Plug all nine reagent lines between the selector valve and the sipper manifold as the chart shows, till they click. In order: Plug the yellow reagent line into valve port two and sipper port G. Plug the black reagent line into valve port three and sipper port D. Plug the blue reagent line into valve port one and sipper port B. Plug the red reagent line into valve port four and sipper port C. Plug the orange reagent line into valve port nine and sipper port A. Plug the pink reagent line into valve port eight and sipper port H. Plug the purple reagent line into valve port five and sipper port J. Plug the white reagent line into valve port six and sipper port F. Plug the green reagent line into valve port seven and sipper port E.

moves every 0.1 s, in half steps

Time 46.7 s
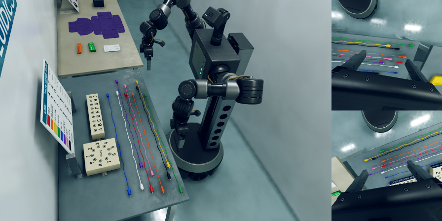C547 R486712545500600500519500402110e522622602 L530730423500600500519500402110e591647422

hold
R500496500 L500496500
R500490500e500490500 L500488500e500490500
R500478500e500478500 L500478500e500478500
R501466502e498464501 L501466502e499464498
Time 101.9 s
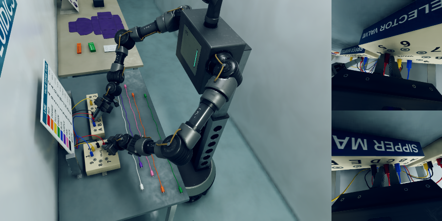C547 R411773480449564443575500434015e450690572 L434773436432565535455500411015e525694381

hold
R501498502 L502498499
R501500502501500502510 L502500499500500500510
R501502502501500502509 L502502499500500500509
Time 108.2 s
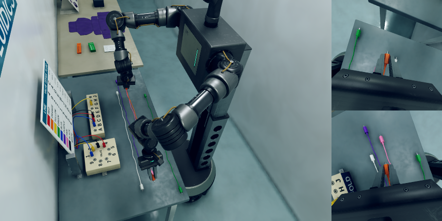C547 R450761545494593536599501515015e442655556 L501760385515593466409500458015e514657374

R423390444458530495500e491412613 L403390511537478518500
R411400445462532497500 L392398509534474518500
R400404440463534499500 L381404507532472519500e520440486
R394414437462536502500 L376414503531472520500e504452499
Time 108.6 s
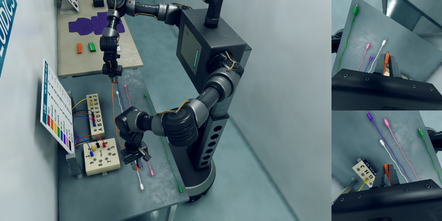C547 R433741533501599512600500493015e441640574 L481741387507599490418500443015e521642368

R389424438465538505500 L371426499529472521500
R382436438464540508500 L365436498529470524500
R378440436465540509500 L358440498527470525500
R378450429466542514500 L354450499527468528500
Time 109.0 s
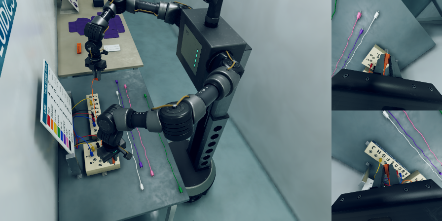C547 R410728521496599488594499467015e441636578 L454728386492599509431501428015e518638371

R381458415465542517500 L351458506525468529500
R400472394466540518500e495518455 L363470519520470530500
R424482375469538519500 L377482536518472529500
R466496359475530520500 L407496552515476526500e479526519
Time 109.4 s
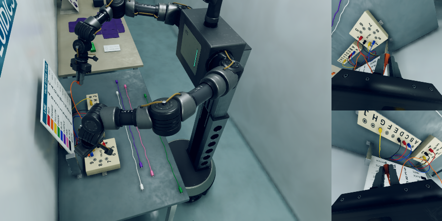C547 R392723500480593470582499443015e440639570 L428723391471594519446500416015e510642378

R501508354480524516500 L434508563514482524500e492530503
R531524355481516515500 L462524572512488521500
R549538367483512514500 L481540574511492519500
R565564382483506517500e509560445 L496562571511494519500
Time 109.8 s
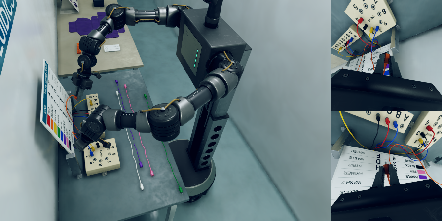C547 R398728473468587462576500435015e441647556 L420728404457587523453500412015e509649378

R570582404481504518500e510572459 L503580564510496522500
R570606432479502519500e511590485 L514602551513498525500
R565616460478502520500e513604505 L517614539514498527500
R556620486479500519500e516606516 L521618524514498527500
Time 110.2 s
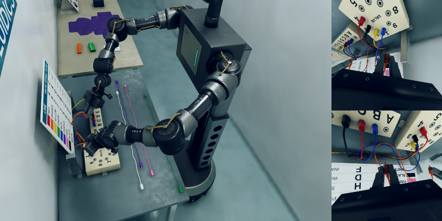C547 R410747461457576452575500433015e444663551 L422747413443577529455500411015e515665375

R543608499480500516500 L519606514511500524500
R531592506483500514500 L518590505508500519500
R523574509486500512500 L514574503507500514500
R516554509491500508500 L511554502505500511500
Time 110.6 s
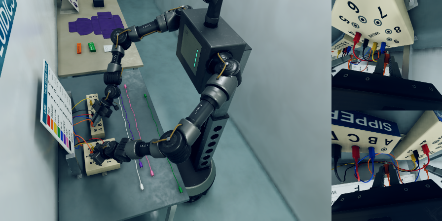C547 R415764462451567445574500433015e447679554 L425763414435568534455500411015e521681376

R512538506495498506500 L509538499503500508500
R508524504496498505500e506516498 L504522499502500506500
R505516504 L503516501502500503500
R501508502498500501500
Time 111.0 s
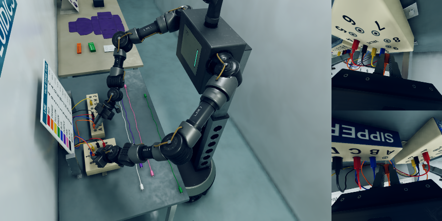C547 R416768463449564443575500434015e449684554 L425768414432565535455500411015e523687377

hold
hold
hold
hold
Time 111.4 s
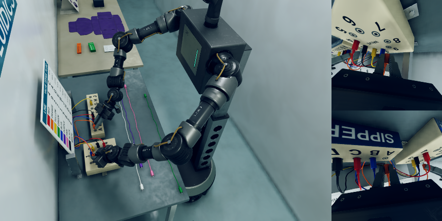C547 R416769463449564443575500434015e449684554 L425768414432565535455500411015e523687378

hold
R502504499 L502508499
R503510498 L502514499
R504516499 L503518501
R503516501 L501516502e496506508
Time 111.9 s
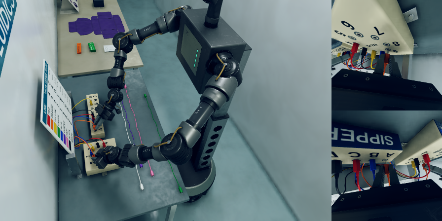C547 R416770462449564443575500434015e450685554 L426770414432565535454500411015e523688378

R501518502 L500518500e495508511
R500520500 L500522500e494510512
R503528501 L500528500
R502532499 L500532500
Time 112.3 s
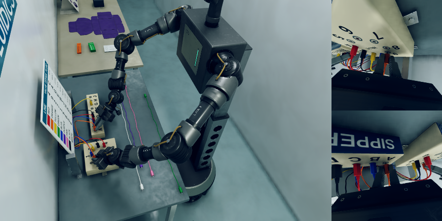C547 R416772462448563442575500433015e451688553 L426772414431564535455500411015e522690380

R502536499 L500536500
R502538499 L500538500499500496500
hold
R503528501
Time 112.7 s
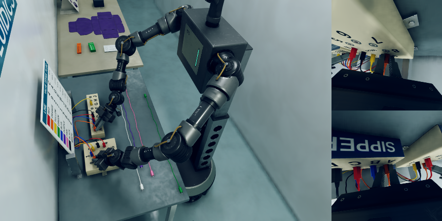C547 R416773462447562441574500433015e452690552 L426773414430562535455499411015e522692381

R503518501 L500518500
R503508501 L502508499
R503500501 L502500499
R503494501 L502496499
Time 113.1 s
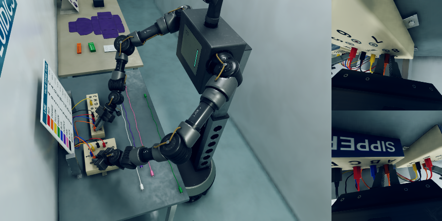C547 R416773462448563442575500434015e451689553 L425773414431564535455500411015e523691380

L502494499
hold
R503494501
hold
hold
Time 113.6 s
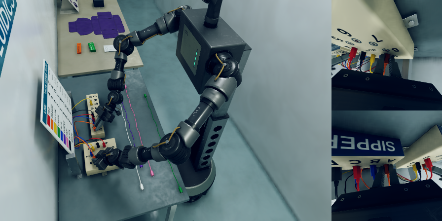C547 R416773462449565443575500434015e451688553 L425773414432565535454500411015e523690380

R503496501 L502498499
R503500501500502500510 L502502499498500501510
R503500501500500500509e499494496 L502502499498498501509
R503500501500500500500
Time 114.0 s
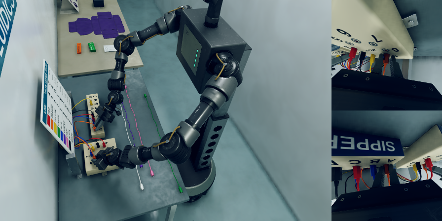C547 R416773462449564443575500434022e451688553 L425773414432565534455500411024e522690380

hold
R502500503 L503498501
R505482507503500498500 L508482497499500496500
R512460514507500495500 L515458494497500492500
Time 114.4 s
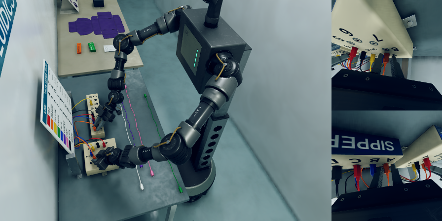C547 R417771463450566444575500433024e450687553 L426772413433566534455500410024e523689379

R522430529514500488500e468434532 L530428487491502484500
R531414549521496481500e462412541 L548412482486506476500
R531408576531486474500e460390552 L563410478481512465500
R532422602537476469500e467386554 L574424483476518458500
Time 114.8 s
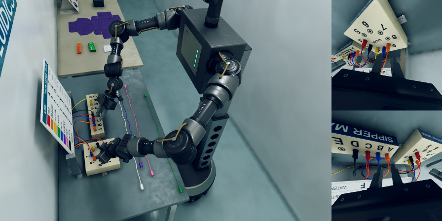C547 R422756473462579452578501438024e444671561 L436756410447579529451500413024e525674370

R527442620543470468500 L577442488474522455500e471400493
R523460625544466469500 L576460491471526454500e461412510
R521478626547464473500 L578476493469528456500
R523490625547464477500 L578488493467528459500
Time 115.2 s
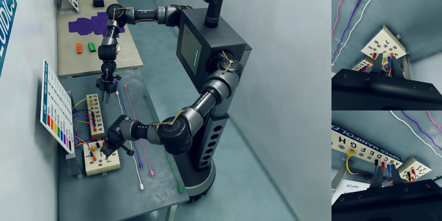C547 R427748497486595472590501457024e440653570 L451748409475595519437499422024e519657371

R525502624548464479500 L579500494467528462500
R526508626548462482500 L579510494465528463500
R526520630550462485500e499474484 L581520495462528463500
R529530633550462488500e500486478 L581530495462528466500
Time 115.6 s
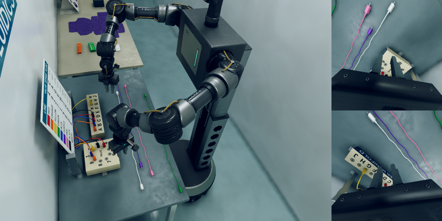C547 R431751521499600501598501481024e440646570 L466751407500600498424499435024e510652377

R530542635552464491500e500518478 L585542493460528467500
R531552634551464494500e501540480 L588552490460528470500
R534564634552464498500 L590564489458528471500e447546571
R535566631550464502500 L587566489459528475500e452554575
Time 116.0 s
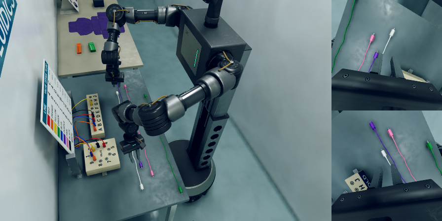C547 R437761547498594533600500505024e440651567 L482761406516594471413500451024e501656388

R536572626547466504500 L585574490459526480500e449554588
R533574618542470505500 L580574489461522483500e459568589
R526564598535474505500 L565560489467518487500e471568581
R521552580529478507500 L553550493473514489500
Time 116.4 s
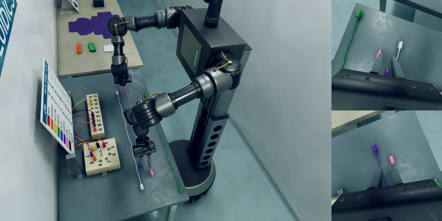C547 R442774568487583555597500524024e442665562 L496774404520582447407500464024e493668404

R516536555521484505500 L537536494483512493500
R513526540515490504500 L528528495487508495500
R509516523 L517516496
R505510514504496502500 L512510499494502499500
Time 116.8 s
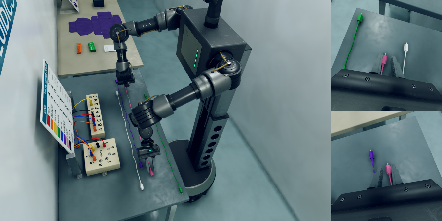C547 R445779575481577561595500530024e444673559 L501779403520577440405500468024e492677410

R503504508 L503504498
hold
L500500500
hold
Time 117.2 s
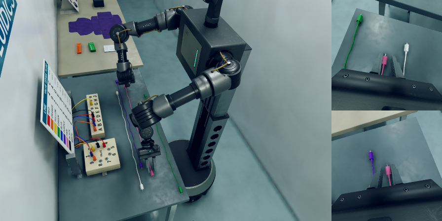C547 R445779575480577561595500531024e445674559 L502779403520577439405500468024e493678411

hold
R500520500502504499500 L501518502
R497536499502506499500 L502534503502500499500
R499542498500506500500 L504542502
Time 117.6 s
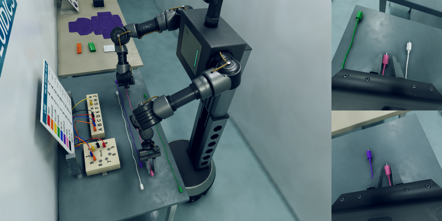C547 R445783576482576562596499529024e446677559 L502783403520577439405500468024e493680412

R499532498e511532502 L500532500
R500518500e508524504 L500520500
hold
R500500500
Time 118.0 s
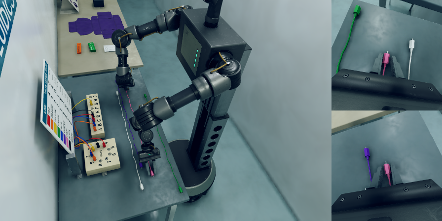C547 R444787575482576562596500528024e447681559 L502787403520577439405500468024e494683413

R502500499500500500477 L503498501500500500477
hold
R500500500 L500500500
hold
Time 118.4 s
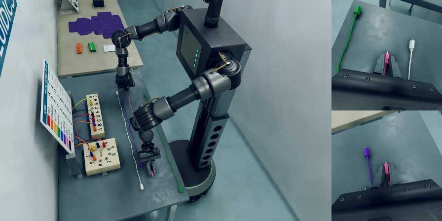C547 R445787575482576562596500528015e447681559 L502787403520577439405500468015e494683413

hold
hold
hold
R495482493494502499500 L494482502506498501500
R490460482486506497500 L485460503512496504500
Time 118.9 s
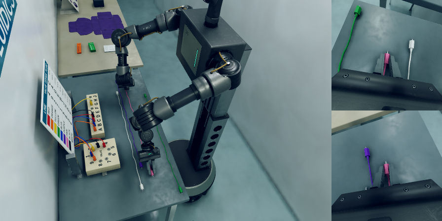C547 R444785575483578561596500527015e447680560 L501785403520578441405500468015e494683412

R478426469474510494500 L469424504524492510500
R470400457464516491500 L457400508533488513500e512380404
R458382446459520490500 L442382508540484516500e527362394
R448378439455524492500 L432378508542482515500
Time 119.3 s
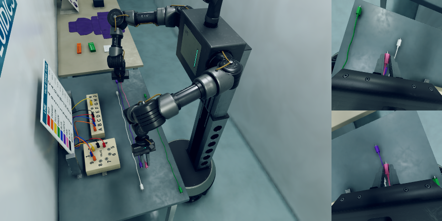C547 R438766566493590542599500517015e441660573 L492766404517591461408500460015e496662396

R439384435457528493500 L421384506541478518500
R425388430456532496500e507408563 L410388504540476519500
R414396428458534500500 L400396499536472521500
R406402424460536501500 L393404496534472521500
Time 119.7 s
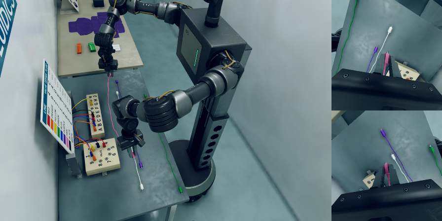C547 R423745552501599516600500496015e442642586 L475745405508599487416500446015e506643382

R401414423462538504500 L389414491532470522500
R392418421463540506500 L381418490530470523500
R389428421465540509500 L378428485526470523500e506474498
R384434417466540511500e496492469 L373434485524470525500
